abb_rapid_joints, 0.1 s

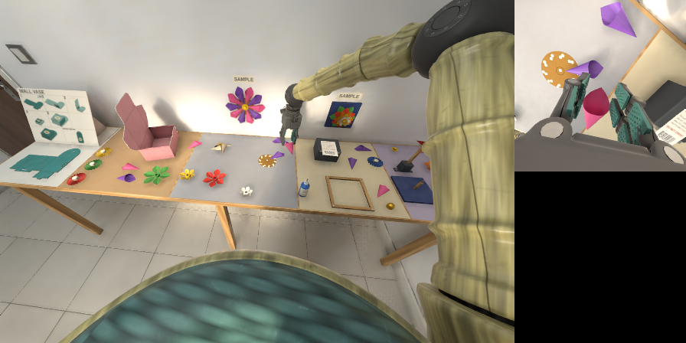R joints 120 1 34 77 -37 -54 18, 856 41 899, 0 0 -100, 40 -92 0, 45. Torso joints 603. Base. Camera 126 19 1449, 65 16 -75, 25 -97 0
MoveAbsJ [120.1,1.1,33.7,77.0,-37.0,-54.3,17.7], vmax, fine, tool0;
g_MoveTo 45.4;
Set_torso [602.9];
Set_base [0.0,0.0,0.0];

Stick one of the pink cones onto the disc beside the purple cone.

MoveAbsJ [117.5,-4.8,31.0,68.7,-31.2,-55.5,31.9], vmax, fine, tool0;
g_MoveTo 43.0;
Set_base [-0.1,0.0,0.0];
